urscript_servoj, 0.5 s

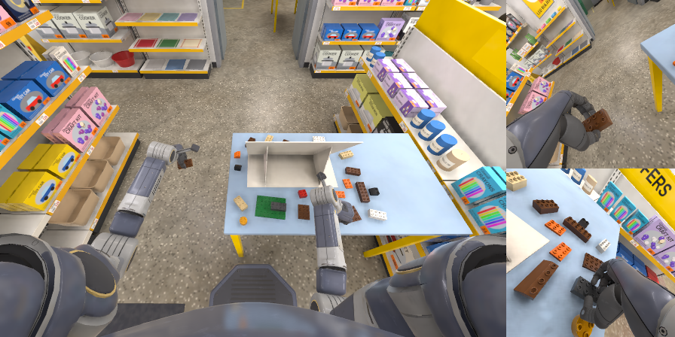R joints 71 -5 -63 88 -42 -81 86, 369 -334 778, 0 0 -100, 2 -100 0, 12, tips 17 28 106, 17 66 108, 6 43 74, -10 40 66, -21 39 60. L joints 48 34 -59 72 13 -58 28, 585 312 844, -1 0 -100, -96 -28 1, 25, tips 15 -27 124, 24 -68 125, 7 -68 125, -10 -43 56, -22 -41 51. Torso joints 665. Base. Head 0 56. Camera 104 1 1514, 56 0 -83, 0 -100 0
servoj([1.2390, -0.0951, -1.1050, 1.5435, -0.7289, -1.4204, 1.4961]) # right
rq_move(223) # right
set_thumb([0.017, 0.028, 0.106]) # right
set_index([0.017, 0.066, 0.108]) # right
set_middle([0.006, 0.043, 0.074]) # right
set_ring([-0.010, 0.040, 0.066]) # right
set_little([-0.021, 0.039, 0.060]) # right
servoj([0.8349, 0.5965, -1.0333, 1.2541, 0.2195, -1.0046, 0.4880]) # left
rq_move(188) # left
set_thumb([0.015, -0.027, 0.124]) # left
set_index([0.024, -0.068, 0.125]) # left
set_middle([0.007, -0.068, 0.125]) # left
set_ring([-0.010, -0.043, 0.056]) # left
set_little([-0.022, -0.041, 0.051]) # left
set_torso([0.665])
set_base([0.000, 0.000, 0.0000])
set_head([0.0010, 0.9766])

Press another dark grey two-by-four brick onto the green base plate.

servoj([1.2375, -0.0943, -1.1039, 1.5331, -0.7293, -1.4108, 1.5023]) # right
rq_move(244) # right
set_thumb([0.018, 0.034, 0.104]) # right
set_index([0.019, 0.058, 0.105]) # right
set_middle([0.006, 0.043, 0.072]) # right
set_ring([-0.010, 0.040, 0.065]) # right
set_little([-0.021, 0.039, 0.058]) # right
rq_move(227) # left
set_thumb([0.019, -0.062, 0.110]) # left
set_index([0.021, -0.048, 0.118]) # left
set_middle([0.005, -0.050, 0.118]) # left
set_ring([-0.011, -0.043, 0.055]) # left
set_little([-0.021, -0.041, 0.051]) # left
set_base([0.000, 0.000, -0.0001])
